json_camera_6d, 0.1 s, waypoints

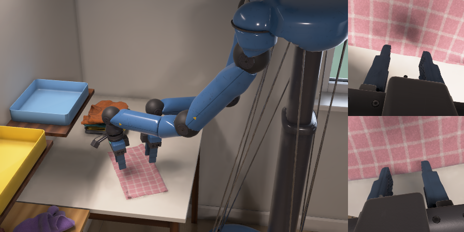R -97 165 2013, -10 87 48, -33 -48 81, 44. L -215 187 1977, 10 84 54, 34 48 -81, 44. Base. Camera 1232, 0 -86 -51
{"right": {"position": [-0.097, 0.165, 2.013], "rotation": [-0.937, 0.078, -0.340, -0.334, -0.484, 0.809], "gripper": 0.044}, "left": {"position": [-0.215, 0.187, 1.977], "rotation": [0.935, -0.260, 0.239, 0.340, 0.478, -0.810], "gripper": 0.044}, "base": [0.000, 0.000, 0.000]}

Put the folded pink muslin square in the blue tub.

{"right": {"position": [-0.096, 0.177, 2.022], "rotation": [-0.935, 0.080, -0.346, -0.340, -0.480, 0.808], "gripper": 0.044}, "left": {"position": [-0.216, 0.199, 1.985], "rotation": [0.935, -0.260, 0.243, 0.343, 0.476, -0.810], "gripper": 0.044}, "base": [0.000, 0.000, -0.001]}
